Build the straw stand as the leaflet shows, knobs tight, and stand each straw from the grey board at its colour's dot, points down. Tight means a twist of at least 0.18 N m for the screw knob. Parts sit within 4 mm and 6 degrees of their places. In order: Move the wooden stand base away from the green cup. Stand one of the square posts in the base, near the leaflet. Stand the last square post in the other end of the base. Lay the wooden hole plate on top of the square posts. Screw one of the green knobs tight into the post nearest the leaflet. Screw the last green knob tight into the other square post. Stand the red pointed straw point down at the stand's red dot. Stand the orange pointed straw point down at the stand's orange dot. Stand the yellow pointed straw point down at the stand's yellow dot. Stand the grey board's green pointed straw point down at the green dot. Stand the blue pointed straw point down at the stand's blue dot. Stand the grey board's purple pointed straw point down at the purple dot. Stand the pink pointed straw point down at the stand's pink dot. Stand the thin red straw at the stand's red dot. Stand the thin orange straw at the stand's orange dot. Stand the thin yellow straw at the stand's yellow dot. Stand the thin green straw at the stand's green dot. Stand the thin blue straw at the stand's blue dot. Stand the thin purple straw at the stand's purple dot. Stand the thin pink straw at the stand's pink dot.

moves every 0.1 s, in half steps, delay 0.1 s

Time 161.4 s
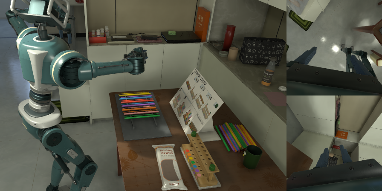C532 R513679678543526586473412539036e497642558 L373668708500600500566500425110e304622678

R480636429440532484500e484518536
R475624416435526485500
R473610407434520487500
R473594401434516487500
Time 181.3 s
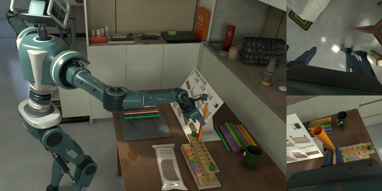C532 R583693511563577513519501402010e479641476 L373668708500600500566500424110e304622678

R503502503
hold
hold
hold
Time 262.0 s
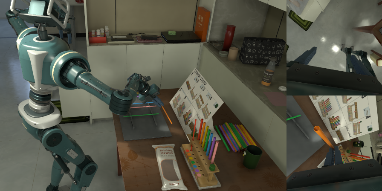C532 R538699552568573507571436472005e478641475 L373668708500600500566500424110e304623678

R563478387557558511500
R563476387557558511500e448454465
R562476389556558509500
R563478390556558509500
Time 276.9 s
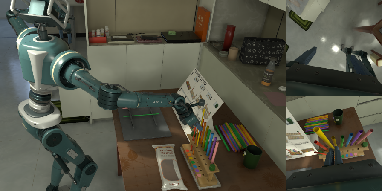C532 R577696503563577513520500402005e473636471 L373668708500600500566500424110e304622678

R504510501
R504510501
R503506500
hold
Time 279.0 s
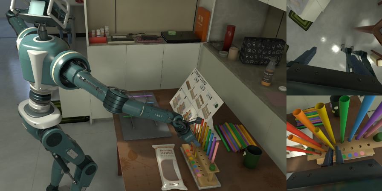C532 R578720503563576513519501402014e479643476 L373668708500600500566500424110e304622678

hold
hold
hold
hold
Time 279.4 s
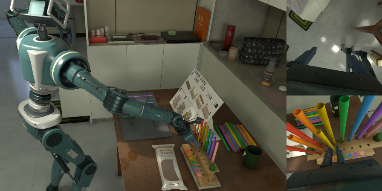C532 R578720503563577513519501402014e479643476 L373668708500600500566500424110e304622678

hold
hold
R497500500
R479496497
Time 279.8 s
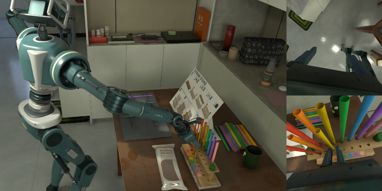C532 R578720503563577513519501402014e479643476 L373668708500600500566500424110e304622678

R459494495497498500500
R435492507489488498500
R421496529476476497500
R423504563457456494500
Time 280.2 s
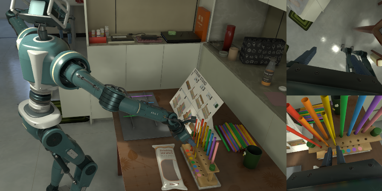C532 R567719504563577512526494403014e473635471 L373668708500600500566500424110e304622678

R430512593441440491500
R435514609436432488500
R437512610434432487500
R438510608434432487500
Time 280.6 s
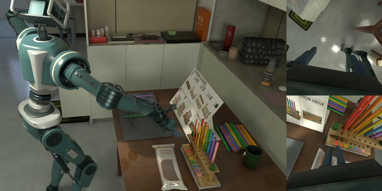C532 R553720521564576508557459429014e473636471 L373668708500600500566500425110e304622678

R438512608433432488500
R438514608433432488500
R437514610434432490500
R437512610434432490500e540568563
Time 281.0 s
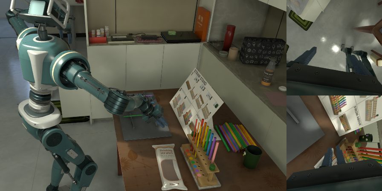C532 R539723545569572505573432494014e480647478 L373668708500600500566500424110e304622678

R438512608434432487500e541564574
R441516605434432487500
R442520601433432488500
R446522594433434488500
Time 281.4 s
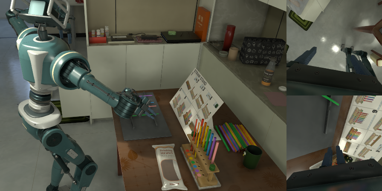C532 R525725568573568507551439561014e489662493 L373668708500600500566500424110e304623678

R448524588436434488500
R455524578441440491500
R461522567449448492500e514516577
R469526553460458494500
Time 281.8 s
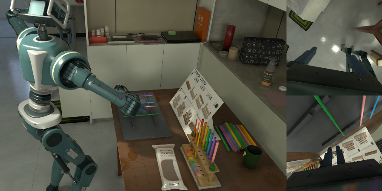C532 R512731590575565511501481598014e494672516 L373668708500600500566500424110e304623678

R478530540470470495500
R487528521484484497500
R495522506496494499500
R500514500
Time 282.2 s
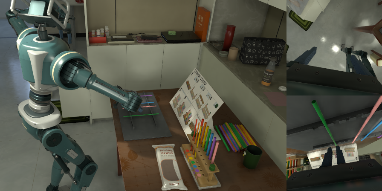C532 R508737596575565513482500598014e494675523 L373668708500600500566500424110e304623678

R500506500
hold
hold
hold
R500512500501500501500
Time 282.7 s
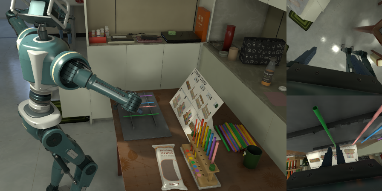C532 R508738597575565514482500598014e494675523 L373668708500600500566500425110e304623678

R501522501503498503500
R501524501
R501522499
R500522500
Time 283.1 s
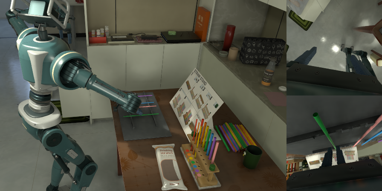C532 R508742597574565515481499598014e493676523 L373668708500600500566500424110e304623678

R500518500
R500510500
R500504500
hold
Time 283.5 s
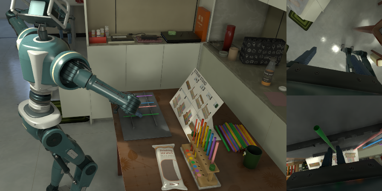C532 R508745597574565515481499598014e492678524 L373668708500600500566500424110e304623678

hold
R500500500500500500486
hold
hold
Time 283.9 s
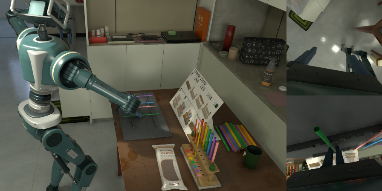C532 R508746597574565515481499598005e492678524 L373668708500600500566500424110e304623678

hold
hold
hold
R500480500
R503458497504504501500
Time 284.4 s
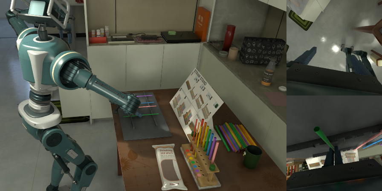C532 R508745597574565515481499598005e492678524 L373668708500600500566500424110e304623678

R509438484516518503500
R517428469532532507500
R527416452549550508500
R535408440560562511500
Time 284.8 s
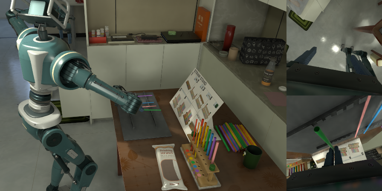C532 R511731592574566514499481598005e494673517 L373668708500600500566500424110e304623678

R540406428566570513500e492448418
R544414421567570512500
R549426412567570512500
R554440401566568513500
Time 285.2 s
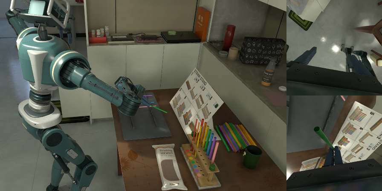C532 R522710573572569508553437557005e490659494 L373668708500600500566500425110e304623678

R559452392563566511500
R562466389560562511500
R564472386557560511500
R564476386557558511500
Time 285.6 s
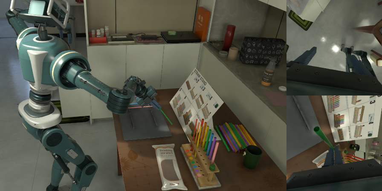C532 R533702552570572507572430502005e481646479 L373668708500600500566500424110e304623678

R564478386557558511500e438438453
R563478384556558509500e443454462
R563476384556558509500
R563476384556558509500
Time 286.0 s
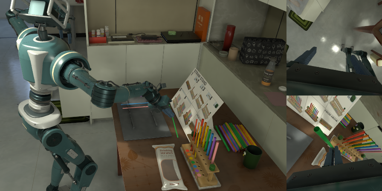C532 R550696524566575508562452437005e465630466 L373668708500600500566500425110e304622678

R564478386557558511500
R564478389554556511500
R568484405546548509500
R570494431537538506500
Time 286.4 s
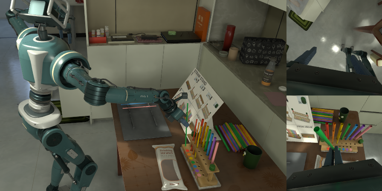C532 R562692502564576511534485407005e462627465 L373668708500600500566500424110e304623678

R567506463523524504500
R562512488511512502500
R543512503
R524508506
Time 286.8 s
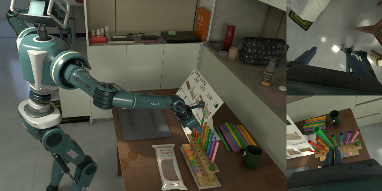C532 R577693495563576513519501402005e469634468 L373668708500600500566500425110e304623678

R511504502
R506502502
hold
hold
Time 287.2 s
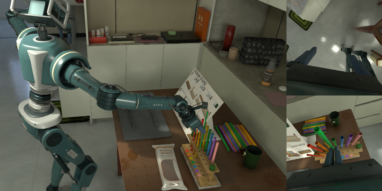C532 R579694496564576513519501402005e472636470 L373668708500600500566500424110e304622678

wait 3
R499502499
R496504499
R496508499
R500510500
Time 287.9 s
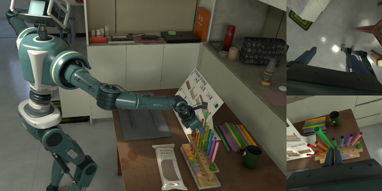C532 R579694496564576513519501402005e472636470 L373668708500600500566500424110e304622678

R501510501
R503508500
R503508500
R504510501
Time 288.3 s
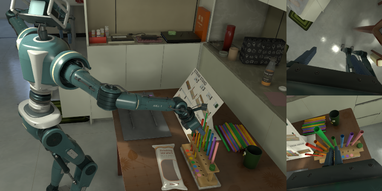C532 R579696496564576513519501402005e473636471 L373668708500600500566500424110e304622678

R504508501
hold
hold
hold
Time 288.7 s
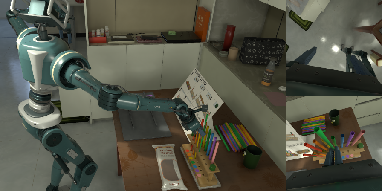C532 R580698496563576513519501402005e473637471 L373668708500600500566500424110e304622678

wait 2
R500520500
R500544500
R500560500
R499562501
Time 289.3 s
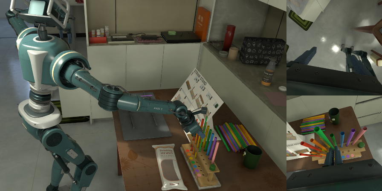C532 R579702496563576513519501402005e474638472 L373668708500600500566500425110e304622678

R497562500
R500556500
R499544499
R499528499
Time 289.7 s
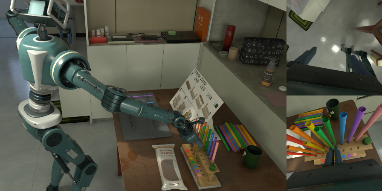C532 R579717496563576513519501402005e478642475 L373668708500600500566500425110e304622678

R499514499
hold
hold
hold
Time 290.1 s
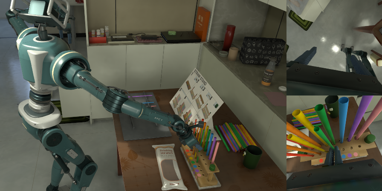C532 R579720496564576513519501402005e478643475 L373668708500600500566500424110e304622678

hold
hold
hold
R500500500500500500515
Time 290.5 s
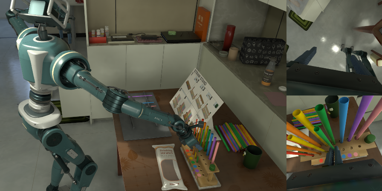C532 R579720496563576513519501402005e478643475 L373668708500600500566500424110e304622678

R500500500500500500509
hold
hold
hold
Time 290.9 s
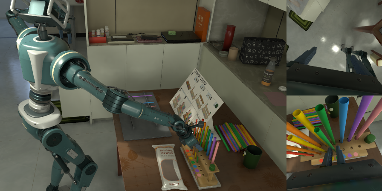C532 R579720496563576513519501402014e478643475 L373668708500600500566500424110e304622678

hold
hold
hold
hold
R480498498
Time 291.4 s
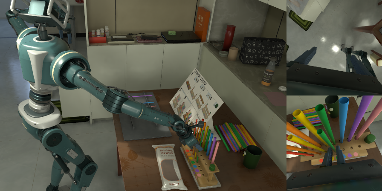C532 R579720496563576513519501402014e478643475 L373668708500600500566500424110e304622678

R457494497
R435492509490492499500
R425494533481480497500
R433502563471470496500e478484483
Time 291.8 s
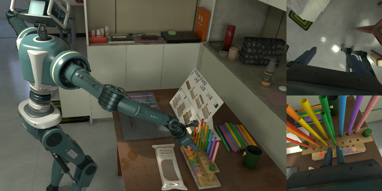C532 R570719496563576512522498402014e473637471 L373668708500600500566500424110e304622678

R444508587463460494500
R453506600457454491500
R450508611451450492500
R447510616450450490500
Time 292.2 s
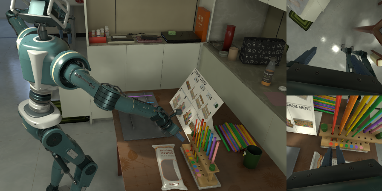C532 R557719513564576510547471417014e471636469 L373668708500600500566500425110e304622678

R446510618450448490500
R447508619450448490500
R447510616450448490500
R447510616450450490500
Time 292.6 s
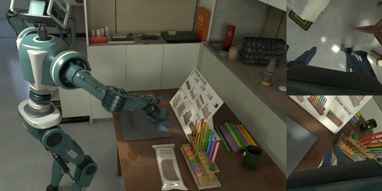C532 R545721539567574507569442457014e479644476 L373668708500600500566500424110e304622678

R445512619449448492500
R446510618450448490500e546560581
R446510618450450490500e545554594
R446508621450448490500
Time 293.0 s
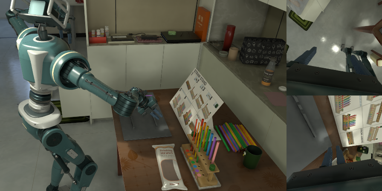C532 R531723568571570507568429518014e491660496 L373668708500600500566500424110e304623678

R447512616449448492500
R446514618447446490500
R445516619444442491500
R446518618443440489500e509516628
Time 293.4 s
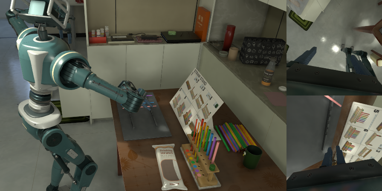C532 R520725591573568508549440563014e496668515 L373668708500600501566500425110e304622678

R447522616440438489500e501504632
R451522609443442489500
R453520598449446492500
R462524579458456493500
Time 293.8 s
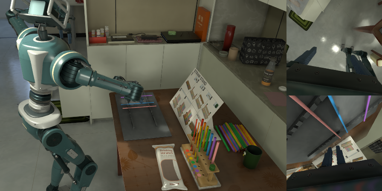C532 R507730619575565512503478598014e494670549 L373668708500600500566500425110e304622678

R474528557470468495500
R484530534481480497500
R492524515493490499500
R497518503
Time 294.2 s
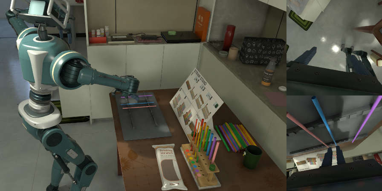C532 R503735629575565515482498598014e491671558 L373668708500600500566500424110e304622678

hold
R500502500
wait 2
R500502500
R499514499499502501500
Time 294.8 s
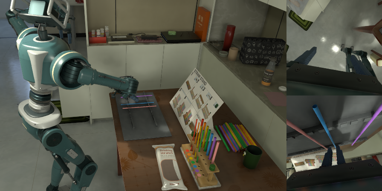C532 R502738630574565516480499598014e490672558 L373668708500600500566500424110e304623678

R499528499
R499532499
R499528499
R500516500
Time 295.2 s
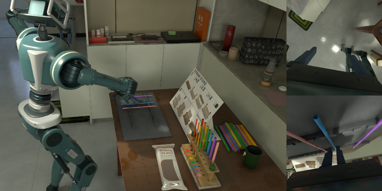C532 R502743630574566514481499598014e489675559 L373668708500600500566500425110e304623678

hold
hold
hold
R500500500500500500486
hold
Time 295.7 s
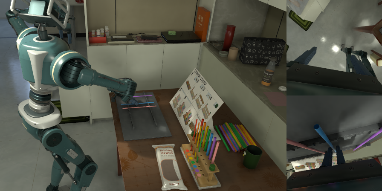C532 R502745630574566515481499598014e488676559 L373668708500600500566500424110e304623678

hold
hold
hold
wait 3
R501480499
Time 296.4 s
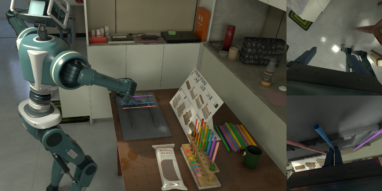C532 R502745630574566515481499598005e488676559 L373668708500600500566500424110e304623678

R502458494503504500500
R510440480516518503500
R519430461532532507500e530474452
R530418436547548507500
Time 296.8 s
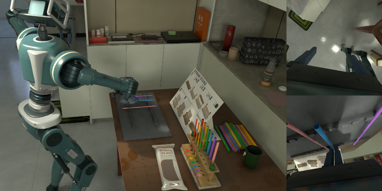C532 R503737628574566514487494599005e491673556 L373668708500600500566500425110e304623678

R536408417560562511500
R541410406564568512500
R545416401563568511500
R548428395561566509500
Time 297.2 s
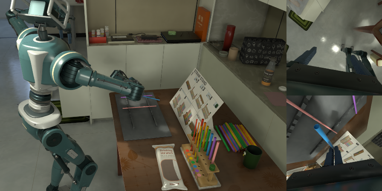C532 R512715608573568510535451579005e498667529 L373668708500600500566500424110e304623678

R550442387559562509500
R553458381553554510500e481458371
R554470379549550508500
R554478379544546507500
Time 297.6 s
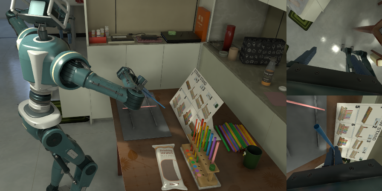C532 R521705586571570507563431536005e496661508 L373668708500600500566500424110e304623678

R555482378542544507500
R555482375543546509500
R554482376544544507500
R554482379543544506500
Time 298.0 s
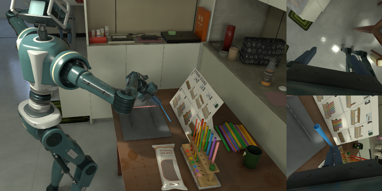C532 R535700556568573506572433482005e480644478 L373668708500600500566500424110e304623678

R555482378543544509500
R554482379543544509500
R554482376544544507500e440458462
R552482378543544506500e450474472
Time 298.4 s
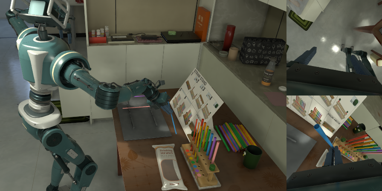C532 R548696529566575508562452438005e466631466 L373668708500600500566500425110e304622678

R555482378542544507500
R554484379543544509500
R554484382542542507500
R559488397537538506500
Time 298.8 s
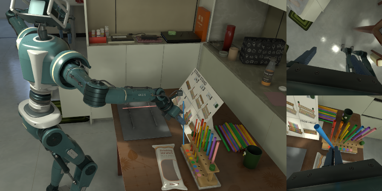C532 R558693506564576510542477412005e461628464 L373668708500600500566500425110e304622678

R565496418530532505500
R565506457519520503500
R560512487509510502500
R544512502
